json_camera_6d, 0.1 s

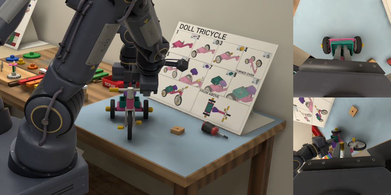R 0 -22 1348, -5 48 87, 1 87 -48, 11. L -55 10 1523, -4 93 36, 100 6 -5, 8. Base. Camera 618, 3 -93 -36
{"right": {"position": [0.000, -0.022, 1.348], "rotation": [0.999, 0.015, 0.051, 0.012, 0.875, -0.485], "gripper": 0.011}, "left": {"position": [-0.055, 0.010, 1.523], "rotation": [0.068, -0.356, 0.932, 0.997, 0.060, -0.050], "gripper": 0.008}, "base": [0.000, 0.000, 0.000]}

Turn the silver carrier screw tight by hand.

{"right": {"position": [0.001, -0.022, 1.348], "rotation": [0.999, 0.015, 0.051, 0.012, 0.875, -0.484], "gripper": 0.000}, "left": {"position": [-0.056, 0.010, 1.523], "rotation": [0.521, -0.291, 0.802, 0.853, 0.219, -0.475], "gripper": 0.000}, "base": [0.000, 0.000, 0.000]}
